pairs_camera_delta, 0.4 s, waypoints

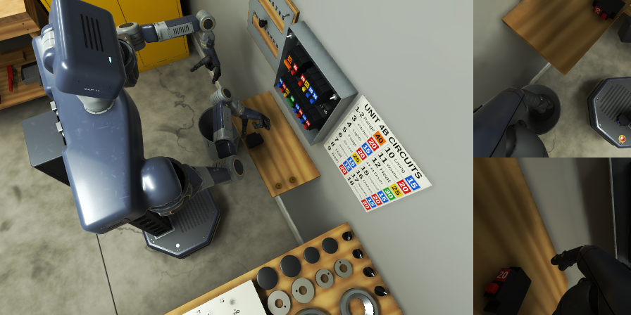R 82 -116 1182, 21 81 55, 91 -36 18, 96, tips 15 -13 123, 24 106 124, 6 106 126, -10 40 66, -21 39 60. L -152 -382 1232, -58 62 52, -79 -26 -56, 96, tips 15 12 123, 23 -104 125, 6 -106 125, -10 -40 66, -22 -39 59. Base. Camera 1989, 3 -39 -92

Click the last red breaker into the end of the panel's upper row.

R: position x=+0 y=+4 z=+7 rotation rx=+0.0 ry=-0.3 rz=-0.7 grip=-4 thumb thumb_x=+0 thumb_y=+8 thumb_z=+2 index index_x=+0 index_y=-5 index_z=+1 middle middle_x=+0 middle_y=-5 middle_z=+0 ring ring_x=+0 ring_y=+0 ring_z=+0 little little_x=+1 little_y=+0 little_z=+0 | L: position x=+0 y=+0 z=+0 thumb thumb_x=+0 thumb_y=+0 thumb_z=+0 index index_x=+0 index_y=-2 index_z=+0 middle middle_x=+0 middle_y=-1 middle_z=+0 ring ring_x=+0 ring_y=+0 ring_z=+0 little little_x=+0 little_y=+0 little_z=+0 | base forward=+0 left=+0 turn_left=+0.0
